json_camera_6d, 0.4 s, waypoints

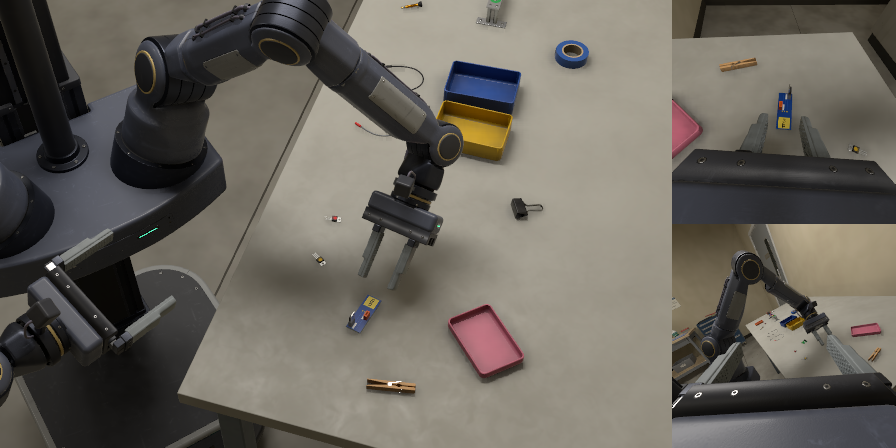R -252 61 1238, 68 -52 52, 69 69 -21, 110. L 67 80 1531, -38 92 7, -86 -38 34, 41. Camera 1275, -2 -64 -77
{"right": {"position": [-0.252, 0.061, 1.238], "rotation": [0.245, -0.501, -0.830, 0.694, 0.688, -0.211], "gripper": 0.110}, "left": {"position": [0.067, 0.080, 1.531], "rotation": [-0.337, -0.065, -0.939, -0.864, -0.376, 0.336], "gripper": 0.041}}

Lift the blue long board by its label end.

{"right": {"position": [-0.248, 0.060, 1.241], "rotation": [0.252, -0.498, -0.830, 0.686, 0.697, -0.210], "gripper": 0.110}, "left": {"position": [0.056, 0.116, 1.548], "rotation": [-0.336, -0.065, -0.939, -0.864, -0.376, 0.335], "gripper": 0.041}}
